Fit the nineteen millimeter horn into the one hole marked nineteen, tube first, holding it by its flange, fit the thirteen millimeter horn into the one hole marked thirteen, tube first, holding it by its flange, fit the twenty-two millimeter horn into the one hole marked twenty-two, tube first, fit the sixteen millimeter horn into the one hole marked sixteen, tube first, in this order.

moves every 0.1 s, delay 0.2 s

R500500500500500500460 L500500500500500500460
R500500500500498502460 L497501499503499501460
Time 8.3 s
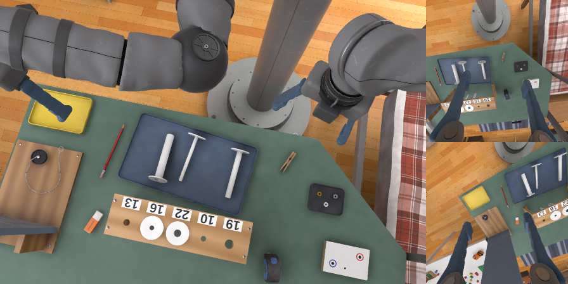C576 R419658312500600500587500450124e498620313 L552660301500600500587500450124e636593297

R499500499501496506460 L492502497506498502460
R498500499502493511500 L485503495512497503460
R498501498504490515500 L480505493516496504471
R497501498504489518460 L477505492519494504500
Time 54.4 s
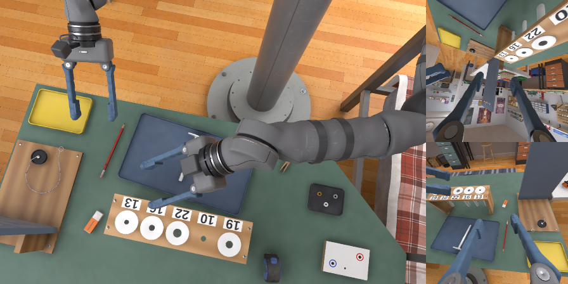C576 R438685311496564423400498503066e429647444 L472679272422560481523500403066e605648300

hold
hold
hold
hold
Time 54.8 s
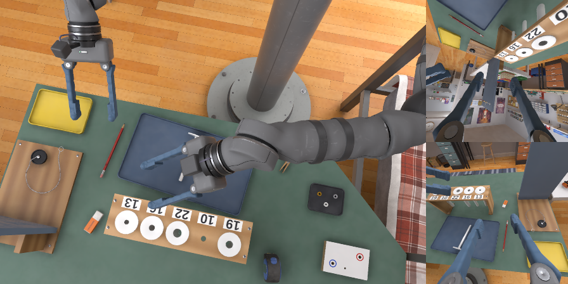C576 R438685311496564423400498503066e429647444 L472679272422560481523500403066e605648300

done
